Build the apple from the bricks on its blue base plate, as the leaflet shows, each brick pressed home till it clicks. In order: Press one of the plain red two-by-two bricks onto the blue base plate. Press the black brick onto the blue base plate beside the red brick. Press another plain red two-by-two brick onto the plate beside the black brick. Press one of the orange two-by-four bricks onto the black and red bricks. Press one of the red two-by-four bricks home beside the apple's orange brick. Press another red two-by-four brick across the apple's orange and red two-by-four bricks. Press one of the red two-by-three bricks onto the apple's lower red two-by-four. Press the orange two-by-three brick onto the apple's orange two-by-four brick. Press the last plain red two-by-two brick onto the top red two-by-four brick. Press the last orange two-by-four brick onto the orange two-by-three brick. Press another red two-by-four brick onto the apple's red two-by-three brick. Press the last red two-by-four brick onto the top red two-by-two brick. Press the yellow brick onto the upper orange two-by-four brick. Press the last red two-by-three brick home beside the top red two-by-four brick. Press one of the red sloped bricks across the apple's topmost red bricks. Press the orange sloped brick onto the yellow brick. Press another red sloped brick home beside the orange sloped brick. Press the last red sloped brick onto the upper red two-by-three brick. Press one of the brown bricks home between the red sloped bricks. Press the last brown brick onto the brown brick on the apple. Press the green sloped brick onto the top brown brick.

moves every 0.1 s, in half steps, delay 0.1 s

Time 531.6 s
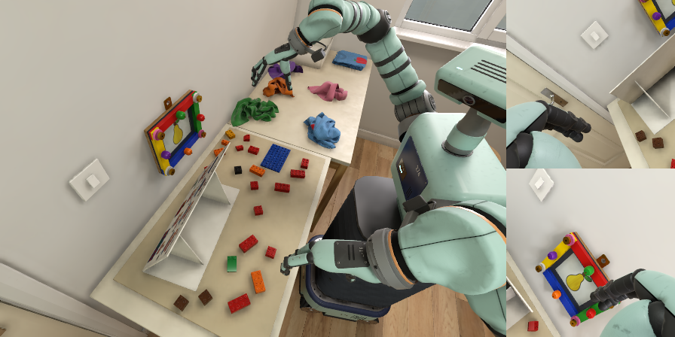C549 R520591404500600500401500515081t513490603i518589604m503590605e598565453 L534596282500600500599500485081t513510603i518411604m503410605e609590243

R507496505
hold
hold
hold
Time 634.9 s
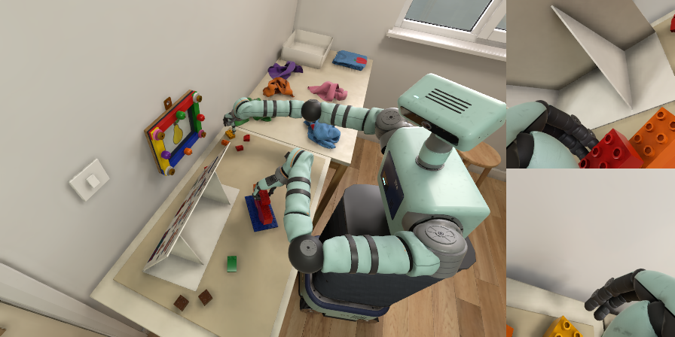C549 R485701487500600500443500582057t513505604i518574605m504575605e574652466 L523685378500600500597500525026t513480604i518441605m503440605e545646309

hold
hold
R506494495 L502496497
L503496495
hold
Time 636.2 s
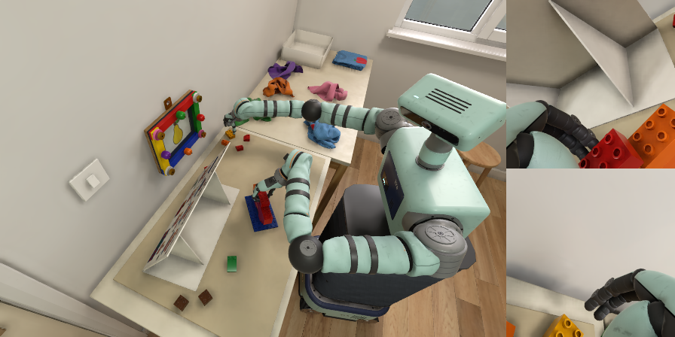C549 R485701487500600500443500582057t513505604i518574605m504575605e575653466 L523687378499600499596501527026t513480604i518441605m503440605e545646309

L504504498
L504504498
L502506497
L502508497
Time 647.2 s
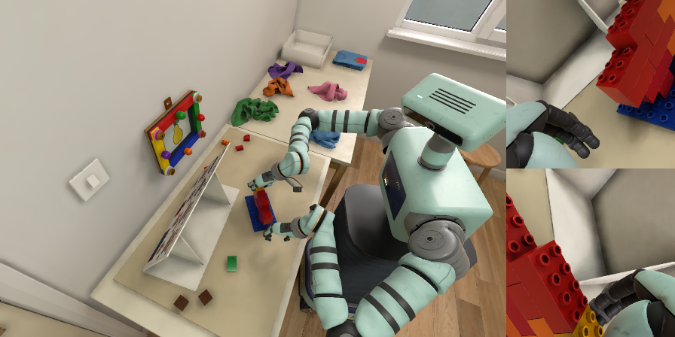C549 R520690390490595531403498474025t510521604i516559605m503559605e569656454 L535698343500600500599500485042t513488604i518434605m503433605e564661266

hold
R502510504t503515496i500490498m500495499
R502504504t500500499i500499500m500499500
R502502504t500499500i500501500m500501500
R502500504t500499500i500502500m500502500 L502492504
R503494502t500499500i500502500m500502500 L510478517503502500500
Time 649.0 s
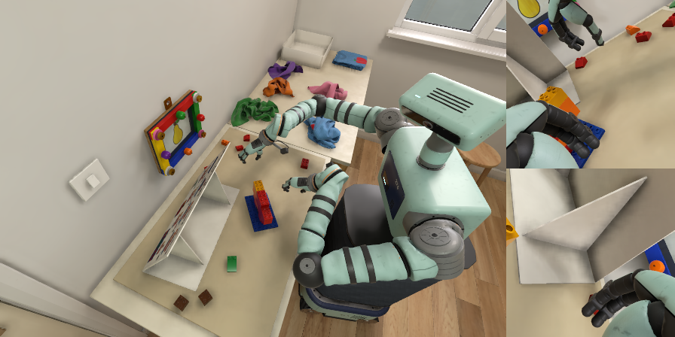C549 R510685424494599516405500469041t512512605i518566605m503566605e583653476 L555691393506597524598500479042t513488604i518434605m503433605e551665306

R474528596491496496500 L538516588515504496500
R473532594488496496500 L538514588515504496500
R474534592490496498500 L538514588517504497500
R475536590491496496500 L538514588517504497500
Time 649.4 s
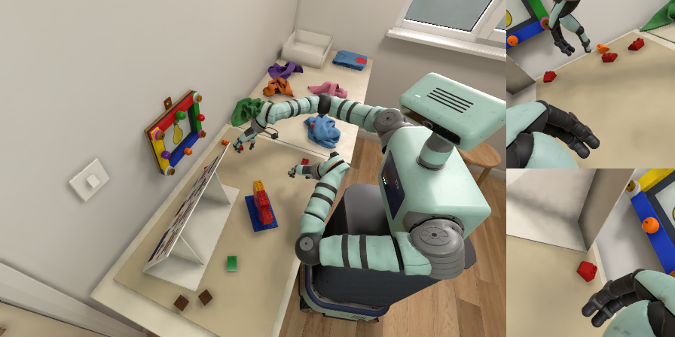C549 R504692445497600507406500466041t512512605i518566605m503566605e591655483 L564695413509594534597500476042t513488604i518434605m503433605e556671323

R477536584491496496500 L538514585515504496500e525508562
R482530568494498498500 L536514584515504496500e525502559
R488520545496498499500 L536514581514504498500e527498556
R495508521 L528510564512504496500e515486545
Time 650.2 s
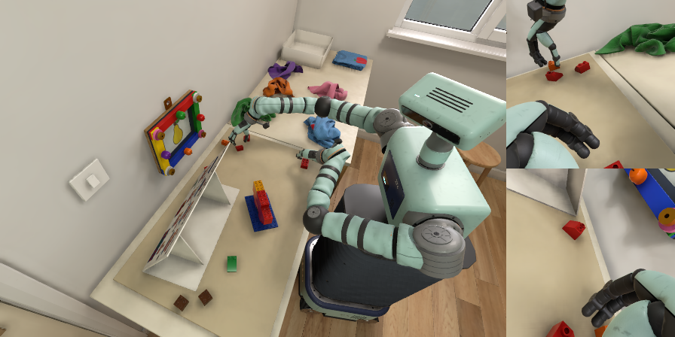C549 R498701464500600500407500463041t512512605i518566605m503566605e592659482 L576700442514587548596499472042t513488604i518434605m503433605e564670346

hold
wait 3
R502496497
R501494496
hold
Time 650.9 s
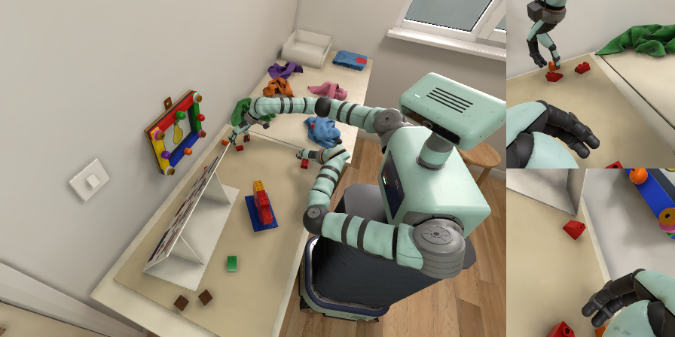C549 R498701464500600500407500463041t512512605i518566605m503566605e592659482 L576700442514587548596500472042t513488604i518434605m503433605e564670346

R502496497
hold
hold
L500508497e495494497
L500520497e492490497
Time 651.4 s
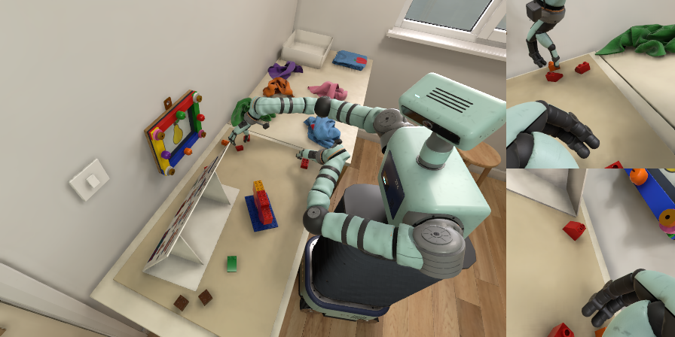C549 R498701464500600500407500463041t512512605i518566605m503566605e592659482 L576700442514587548596500472042t513488604i518434605m503433605e564670346

L500526497e490486500
L500526497e490480503
L501520498e493482503
L501512498t500497500i500503500m500502501e495484504
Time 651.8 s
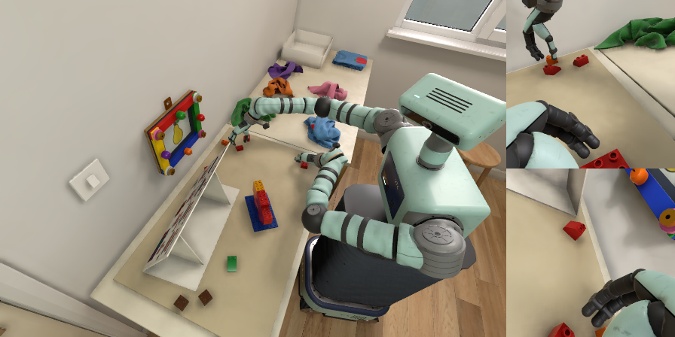C549 R498701464500600500407500463041t512512605i518566605m503566605e592659482 L575706442514587548596500472042t513488604i518434605m503433605e562667346

L502506497t500491500i500508500m500507501e493486503
Lt500488500i500512500m500511500e493484503
Lt500497500i500503500m500504500
L500492497t501494499i500503499m500501499
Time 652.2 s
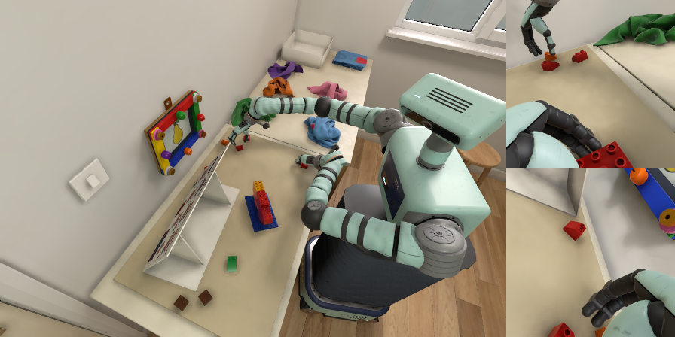C549 R498701464500600500407500463041t512512605i518566605m503566605e592659482 L575709442514587548596500472030t513482604i518440605m503439605e561664347

L496476488500498500500t501486497i500507498m500502499
L488460475500496500500t502479494i500512496m500505498
L473454452500492500500e470480462
L459454430500486500500t502480494i499515496m500508498e463478442
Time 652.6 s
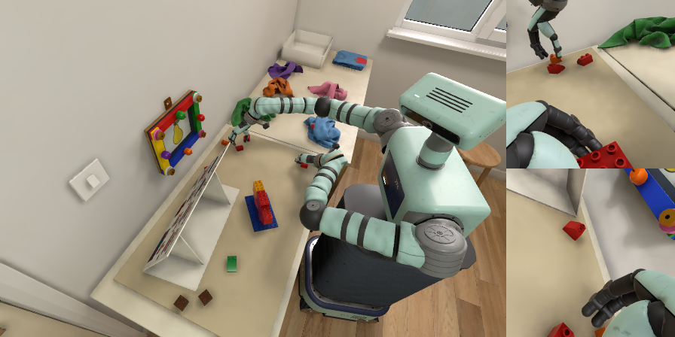C549 R498701464500600500407500463041t512512605i518566605m503566605e592659482 L574704440513587548596500473027t513480604i518441605m503440605e559662345

L454456419500484500500e464482433
L454458419500484500500e469482429
L453460418500484500500e473480427
L454462416500484500500e475478424
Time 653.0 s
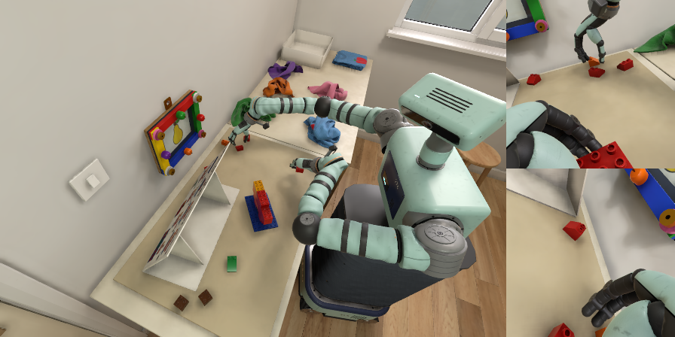C549 R498701464500600500407500463041t512512605i518566605m503566605e592659482 L563695423508586550599500484026t513480604i517441605m503441605e551658331

L452464415500484500500
L450466415497484500500
L451468414497484500500
L452470415500482500500
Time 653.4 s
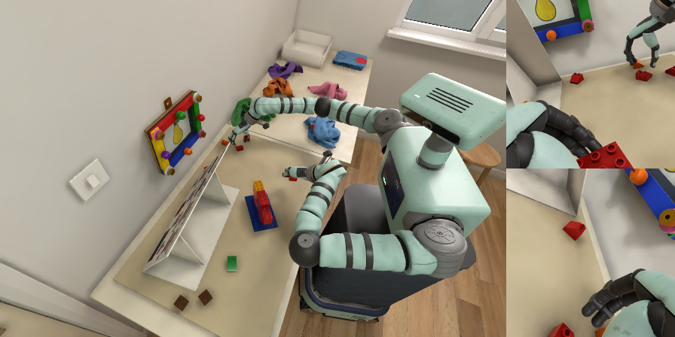C549 R498701464500600500407500463041t512512605i518566605m503566605e592659482 L552687405502586550600500496026t513480604i517441605m503441605e547653313

L451472414500482500500
L449474413500482500500e507470414
L449476413498482499500
L451478414498484499500
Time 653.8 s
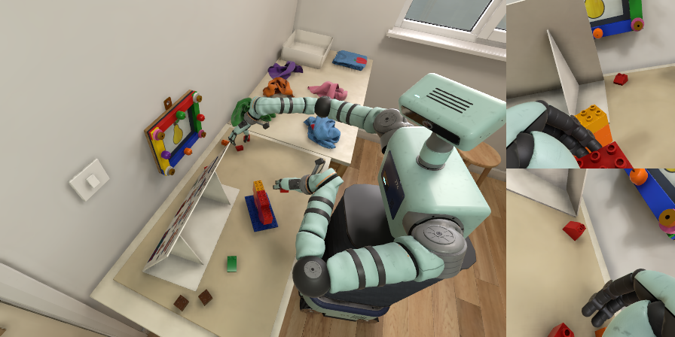C549 R498701464500600500407500463041t512512605i518566605m503566605e592659482 L541682386495586551600500509026t513480604i517441605m503441605e547647294

L452484415499484502500
L455490422499484502500
L467504440500488500500
L481514465500492500500
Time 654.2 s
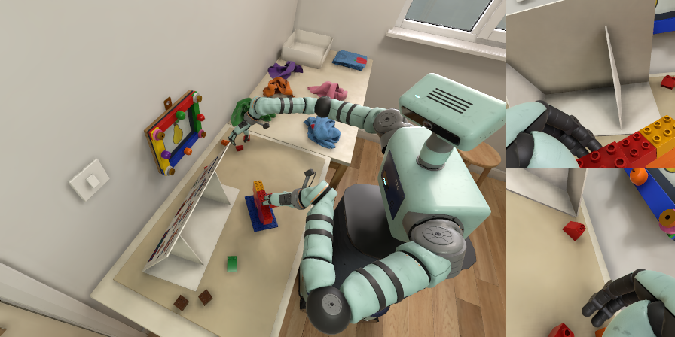C549 R498701464500600500407500463041t512512605i518566605m503566605e592659482 L529679368489586549598500521026t513480604i517441605m503441605e552643277

L492510484
hold
L503498500
hold
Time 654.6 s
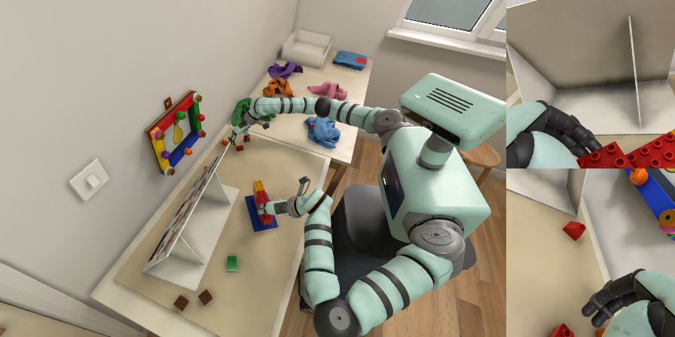C549 R498701464500600500407500463041t512512605i518566605m503566605e592659482 L526681363488586549597500525026t513480604i517441605m503441605e555644273

hold
L503504500
L503512500502498501500
L500518500
L502520501t501480494
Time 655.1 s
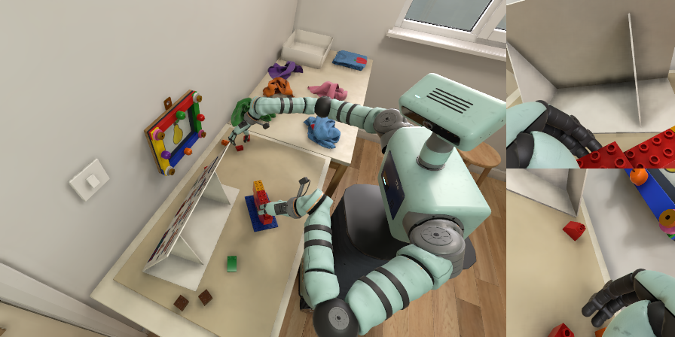C549 R498701464500600500407500463041t512512605i518566605m503566605e592659482 L526682363488586549597500525026t513480604i517441605m503441605e555645273

L503518500
L501512498
L501508498
L503508500
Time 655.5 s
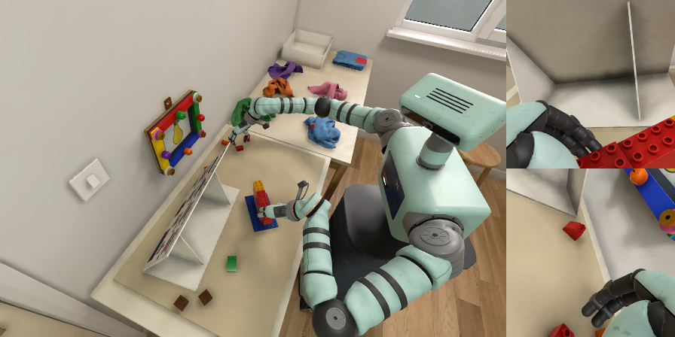C549 R498701464500600500407500463041t512512605i518566605m503566605e592659482 L526687363487586549597500526026t512480604i517441605m503441605e555648273

L503512500
L503516500
hold
hold
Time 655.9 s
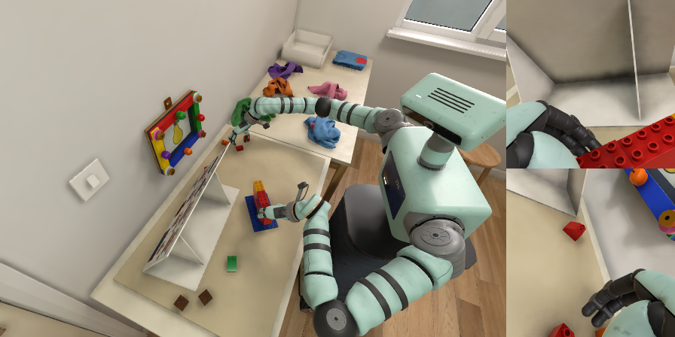C549 R498701464500600500407500463041t512512605i518566605m503566605e592659482 L526688363486586549597501526026t514480604i518441605m503441605e556650273

hold
hold
R501508498 L502506501t499490497i500507498m500503499
R501520498 L502504501t500501500i500501500m500501500
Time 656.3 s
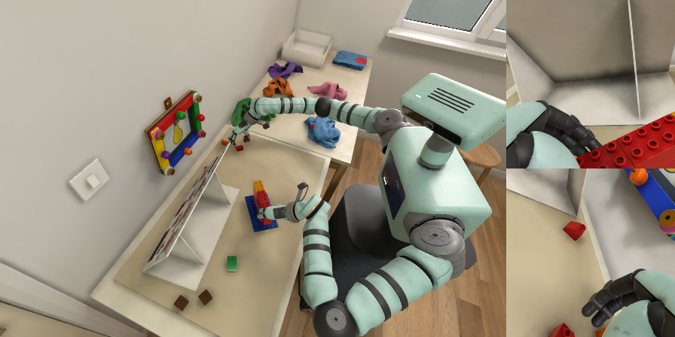C549 R498701464500600500407500463041t512512605i518566605m503566605e592659482 L526688363486586549597501526026t514480604i518441605m503441605e556650273

R500526500 L502502501i500499500m500499500
R500526500 L503498500t500501500i500498500m500498500
R502518497 L504494501t500501500i500498500m500497500
R504510498t500503500i500498500m501497500 L503488500t500502500i500497500m500497500
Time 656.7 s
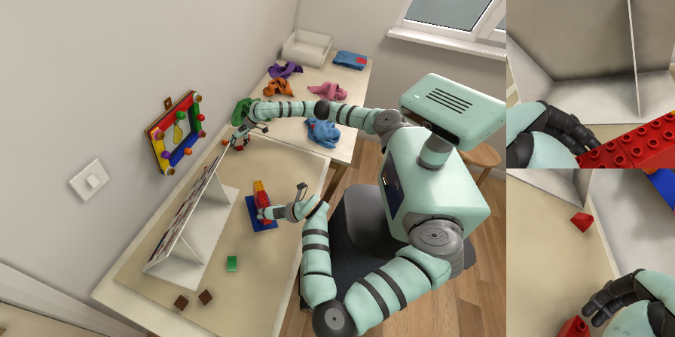C549 R498708464500600500407500463041t512512605i518566605m503566605e592662481 L526689363487586549597500526030t514482604i518439605m503439605e555650273

R504506501t500509500i500492500m501492500 L503470500t500506500i500495500m500495500
R503502500t500512500i500488500m500488500 L499454494t500505500e495466497
Rt500505500i500494500m500495500 L482460477500494500500t499504500
R502492497t501506499m500499500 L462476456497486500500
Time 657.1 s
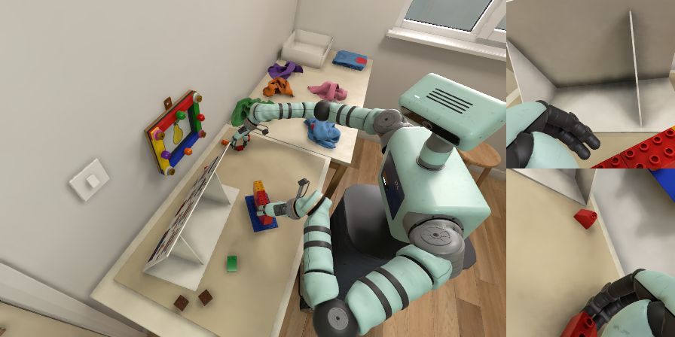C549 R498709464500600500407500463029t512518605i518560605m504560605e592663481 L526683363487586549597500526039t513486604i518435605m503435605e555646273

R506476485t502515496i499494498m500498498 L445490436496480499500
R510458468500502500500t502522493i499489497m500495498 L434500427494476498500
R520452441500504500500t502520494 L430506422494476498500
R526454415t502520493i500485496m500491497 L429508420494476498500
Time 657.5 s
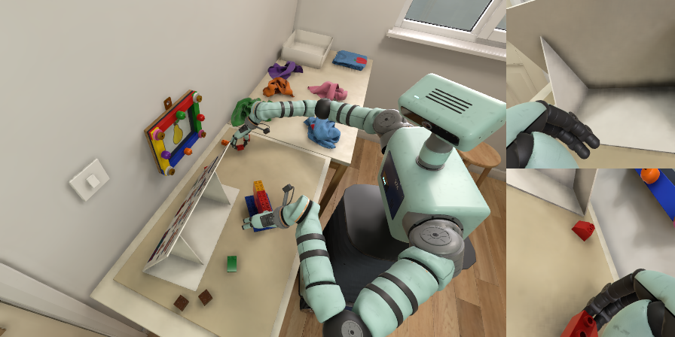C549 R499705460500600500407500464027t513521604i517560605m503560605e593661482 L514681351481588544592500539041t513488604i518434605m503434605e558641267

R527456406500502500500t502520494 L429512420494474498500
R529458403500504500500 L429514423495474497500e505496493
R529458403t501520494 L429518423495476497500
R528458405498502499500 L429520423494476498500
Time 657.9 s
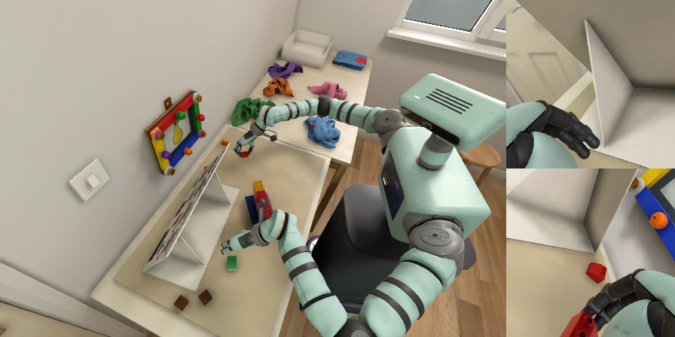C549 R505695438499600501406500467026t513521604i518559605m503560605e592658483 L495685331476590536582499557041t513488604i518434605m503434605e561640263

R528458405498504499500 L431522424494474498500
R530458406 L430524426495474497500
R530456406498502499500 L431528427495476497500
R529456408498504499500 L433530426495476497500
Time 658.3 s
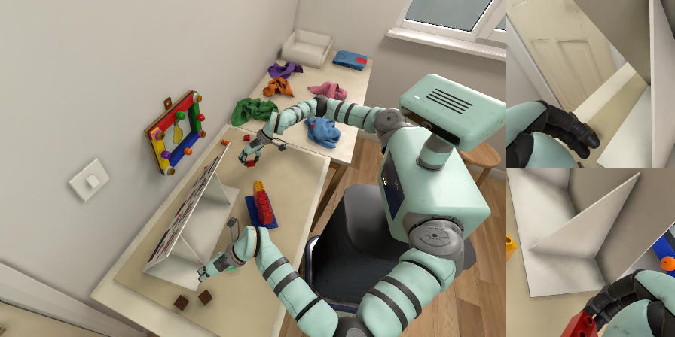C549 R511686417500600501405500469026t512521604i518559605m503560605e585655478 L479691314473592528570499572041t513488604i518434605m503434605e560642264

R528462405500504500500 L433534428495476497500
R530472401500504500500 L437534433494478498500
R532484400 L448526446496482499500e475514546
R532494400498502499500 L463518462498486499500
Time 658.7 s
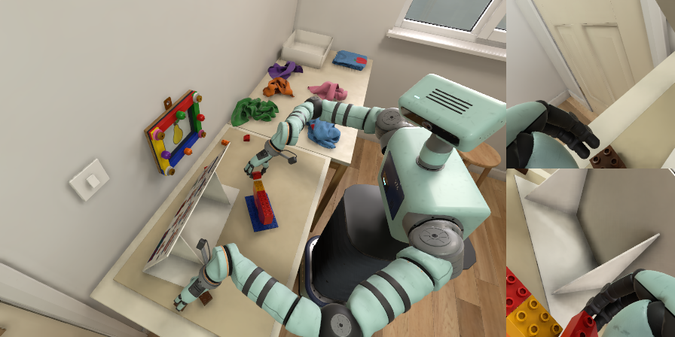C549 R517679395500600501404500472026t512521604i518559605m503560605e575651468 L464699298472594520557499582041t513488604i518434605m503434605e556647271

R532500400498504499500 L483506483
R530504406 L498500496
R526502425500502500500
R518500447
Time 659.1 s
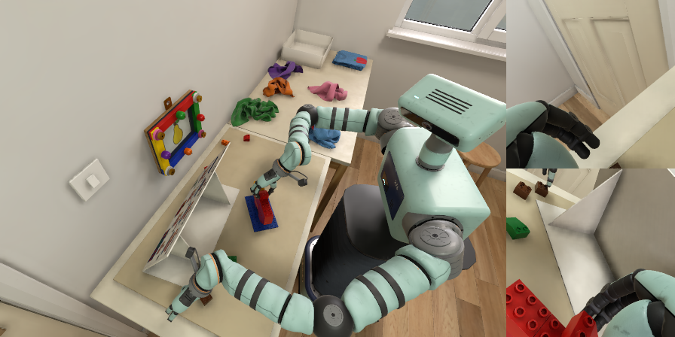C549 R523680374500600501403501474026t512521604i518559605m503560605e567650452 L460701293471594519553499585041t513488604i518434605m503434605e554647275

R511498474 L504496505
R506498495
hold
hold
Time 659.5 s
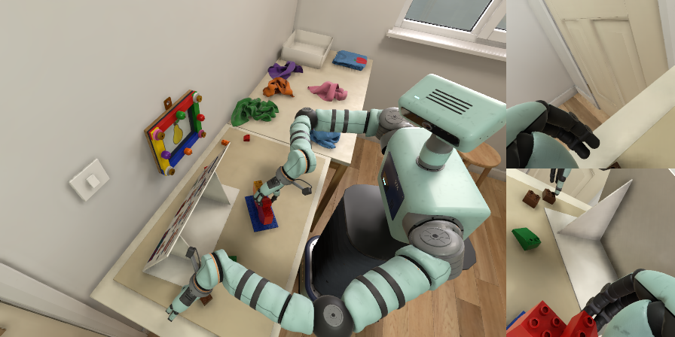C549 R525680368500600501403501475026t512521604i518559605m503560605e565649446 L460701294471594518553500585041t513488604i518434605m503434605e554647275

hold
R502498501499502502500
hold
R502496501500500500500 L505494503
R503496502
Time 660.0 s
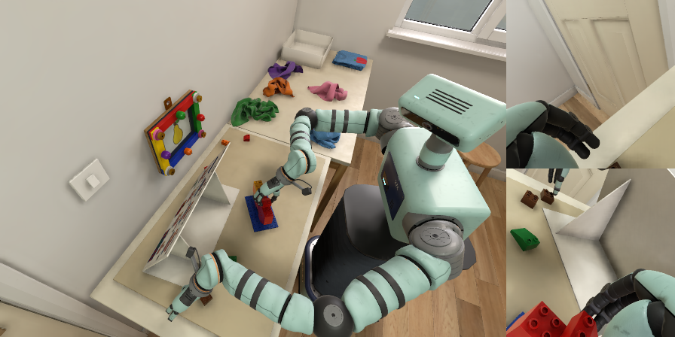C549 R525681368500600500403500475026t512521604i518559605m503560605e565649446 L460701294471594518553500585041t513488604i518434605m503434605e554647275

hold
hold
hold
R503504502497498500500
R504510505493498503500
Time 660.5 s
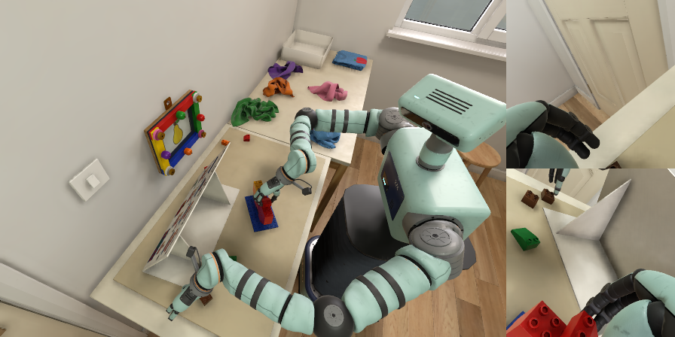C549 R525680368500600500403500475026t512521604i518559605m503560605e565649446 L460700294471594518553500585041t513488604i518434605m503434605e554647275

R504510505
R503508502
R502508501
R502508501
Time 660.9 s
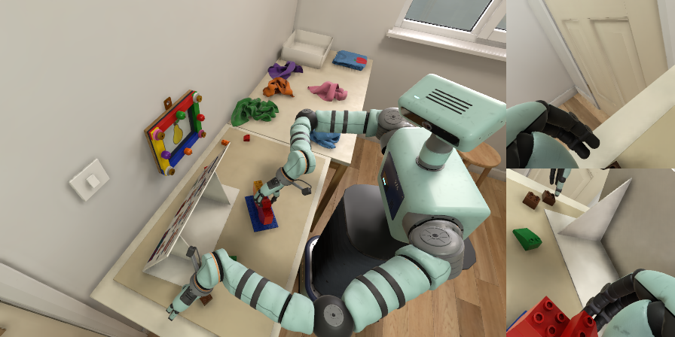C549 R525683369499600498403498474026t512521604i518559605m503560605e566652448 L460700294471594518553500585041t513488604i518434605m503434605e554647275

R502512501
R502516501
hold
hold
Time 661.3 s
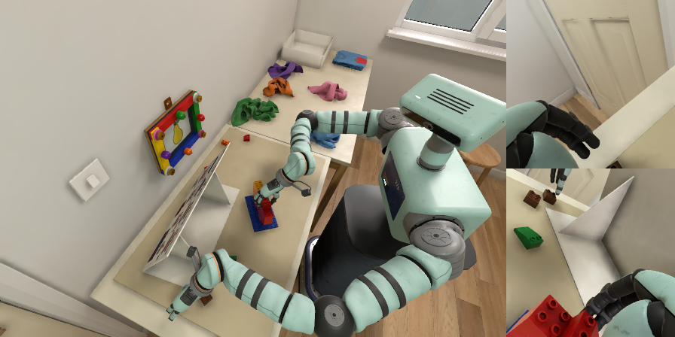C549 R525684369499600497403498474026t512521604i518559605m503559604e566653448 L461700294471594518553500585041t513488604i518434605m503434605e554647275

hold
R502506501t500511498i499493499m501496500
R502504501t500501500i500500501m500500501
R502502501t500499500i500501500m500501500
R503500502t500499500i500502500m500502500
R503494502t500499499i500502499m500502499
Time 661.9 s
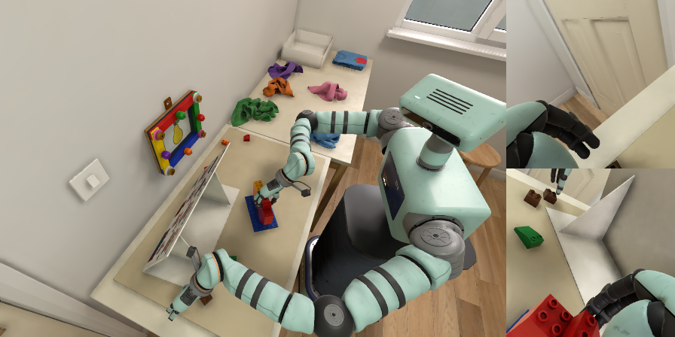C549 R525685369499600498403498474029t512519605i518560606m503560605e566653448 L461701294471594518553500585041t513488604i518434605m503434605e554648275

R503488502t500498500i500503500m500503500
R503468502t501493500i500505500m500505500
R502452504t501494500i500504500m500504500
R493458520498504499500t501496500
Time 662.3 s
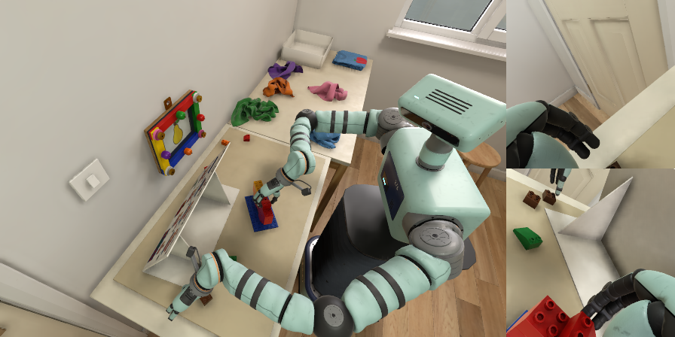C549 R525682369499600498403498474035t512516604i518563605m503563605e566651448 L460700294471594518553500585041t513488604i518434605m503434605e554647275

R483472542500508500500i500501500m500501500
R473488569500512500500
R467502589501516498500e523510551
R462508596501518498500
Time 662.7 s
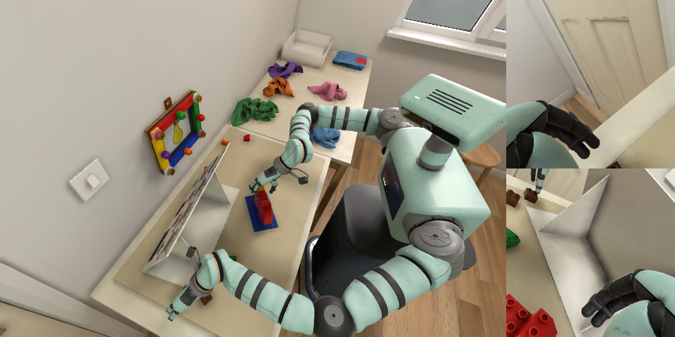C549 R521676378499600497402499480041t513512604i518566605m503566605e567648454 L460700294471594519553500585041t513488604i518434605m503434605e554647275

R461510597502518501500
R462512596502518501500
R460514594502518501500
R460514594500518500500
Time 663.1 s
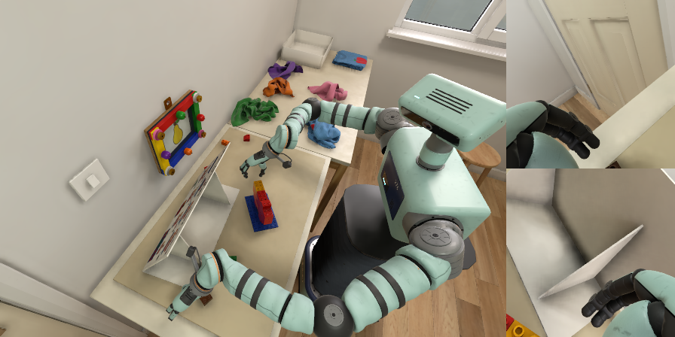C549 R512679399499600498400499493041t513512604i518566605m503566605e573649465 L461700294471594518553500585041t513488604i518434605m503434605e554647275

R462518596500518500500
R462518596502518501500
R461520593502518501500
R463522591502518501500
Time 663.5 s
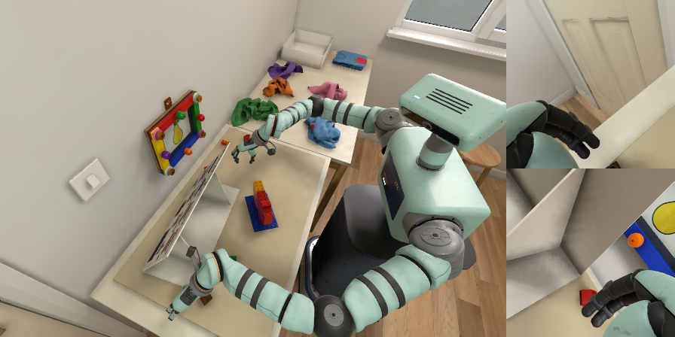C549 R504683417500600498400500505041t513512604i518566605m503566605e579651472 L461700294471594518553500585041t513488604i518434605m503434605e554647275

R463524591502518501500
R461526593502518501500
R463528591501518498500
R464528589502518501500
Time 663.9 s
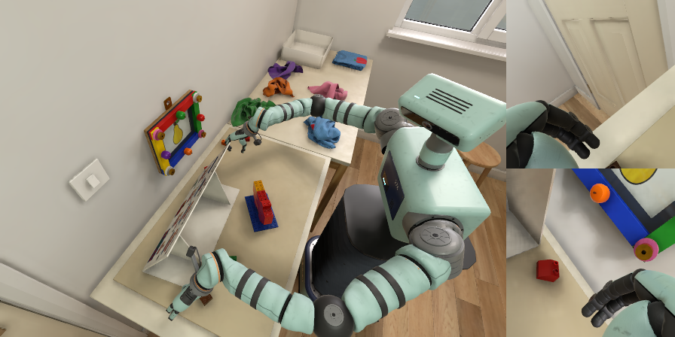C549 R494689441500600499402500521041t513512604i518566605m503566605e581652475 L461700294471594518553500585041t513488604i518434605m503434605e554647275

R464530589502518501500
R462532588502516501500
R464530582502516501500
R473524566502514501500
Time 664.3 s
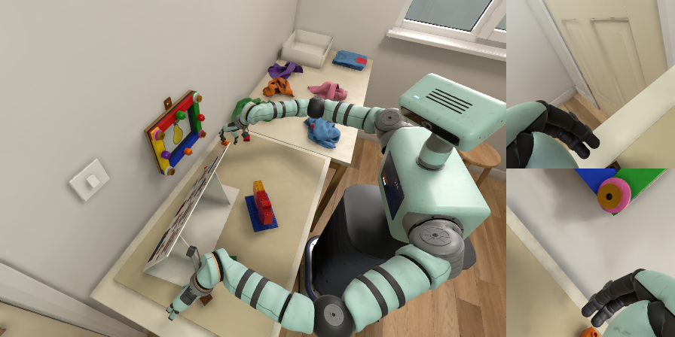C549 R486696459500600499405501532041t513512604i518566605m503566605e580654473 L461700294471594518553500585041t513488604i518434605m503434605e554647275

R483516545502508501500
R492506521502504501500 L503496500
hold
hold
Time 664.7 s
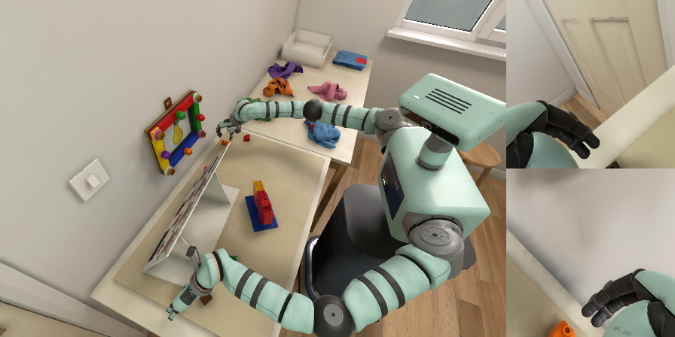C549 R480701472501600500408501540041t513512604i518566605m503566605e576654468 L460700294471594518553500585041t513488604i518434605m503434605e554647275

R503496500
hold
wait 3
R506496499
hold
